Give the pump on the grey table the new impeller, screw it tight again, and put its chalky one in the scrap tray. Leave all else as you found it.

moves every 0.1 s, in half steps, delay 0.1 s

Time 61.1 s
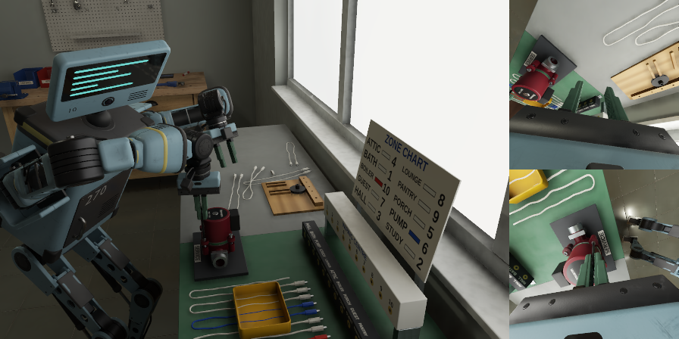C524 R456647503500600500400500497004e403580448 L472637573524594476570500571040e456612658

R495500497500402500500e501516489
R495502495500384500500
R497502495500384500500
R498502492500384500500
R498502492500384500500e502518491
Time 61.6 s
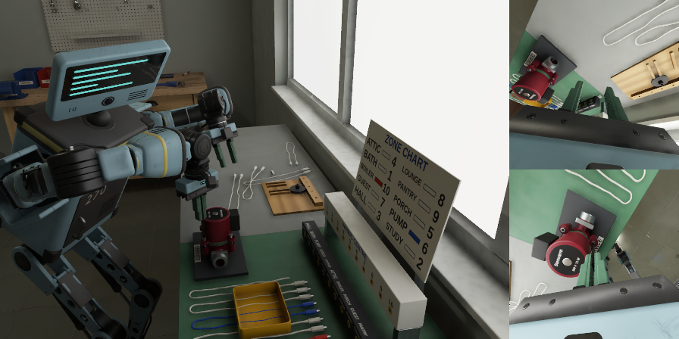C524 R455647503500600500441500419004e403585445 L472637573524594476570500571040e456612658

R500502492500384500500
R500502494498384499500
R502502493498384499500
R504502493500382500500e503518495
R506502492500382500500
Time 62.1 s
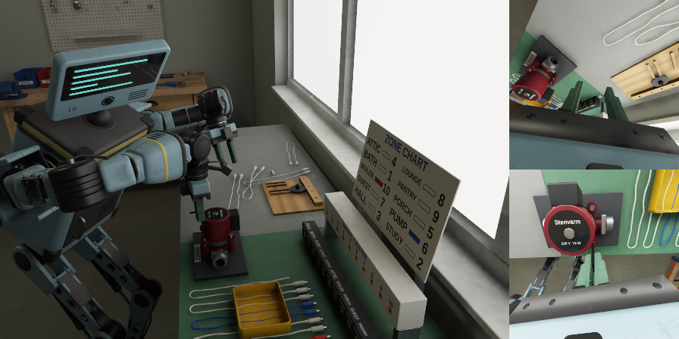C524 R455647501500600500545500411004e403590443 L472637573524594476570500571040e456612658

R505502495500384500500
R505502497500384500500e504514499
R506502498500384500500
R506502498498384499500
R506502500498382499500
